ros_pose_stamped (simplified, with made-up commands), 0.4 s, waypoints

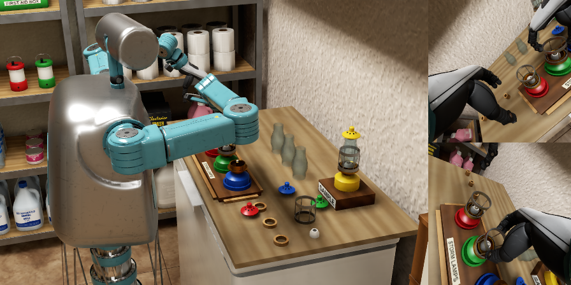R 424 161 165, 0 0 -100, 79 61 0, 54, tips 15 10 124, 20 79 125, 4 80 125. L 379 360 220, 0 0 -100, -100 9 0, 77, tips 15 0 125, 21 -93 126, 4 -93 126. Base. Camera -33 -1480 957, 22 87 -44, 97 -26 -2
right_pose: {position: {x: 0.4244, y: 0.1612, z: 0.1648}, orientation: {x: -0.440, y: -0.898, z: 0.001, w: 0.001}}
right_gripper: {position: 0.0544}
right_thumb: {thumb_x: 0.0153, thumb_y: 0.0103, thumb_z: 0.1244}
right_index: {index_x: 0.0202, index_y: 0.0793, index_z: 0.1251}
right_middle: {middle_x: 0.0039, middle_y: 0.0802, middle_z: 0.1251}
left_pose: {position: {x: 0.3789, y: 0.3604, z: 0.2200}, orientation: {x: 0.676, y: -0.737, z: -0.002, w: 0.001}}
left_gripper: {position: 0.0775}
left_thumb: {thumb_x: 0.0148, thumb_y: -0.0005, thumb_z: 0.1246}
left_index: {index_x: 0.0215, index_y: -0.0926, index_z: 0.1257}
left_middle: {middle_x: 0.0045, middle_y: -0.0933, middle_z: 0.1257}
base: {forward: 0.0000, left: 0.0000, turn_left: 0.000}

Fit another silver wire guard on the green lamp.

right_pose: {position: {x: 0.4244, y: 0.1612, z: 0.1658}, orientation: {x: -0.440, y: -0.898, z: 0.001, w: 0.001}}
right_gripper: {position: 0.0568}
right_thumb: {thumb_x: 0.0152, thumb_y: 0.0087, thumb_z: 0.1245}
right_index: {index_x: 0.0210, index_y: 0.0812, index_z: 0.1252}
right_middle: {middle_x: 0.0036, middle_y: 0.0822, middle_z: 0.1254}
left_pose: {position: {x: 0.3796, y: 0.3595, z: 0.2199}, orientation: {x: 0.676, y: -0.737, z: -0.002, w: 0.001}}
left_thumb: {thumb_x: 0.0150, thumb_y: -0.0011, thumb_z: 0.1246}
left_index: {index_x: 0.0214, index_y: -0.0928, index_z: 0.1257}
left_middle: {middle_x: 0.0046, middle_y: -0.0932, middle_z: 0.1258}
base: {forward: 0.0000, left: 0.0001, turn_left: 0.000}
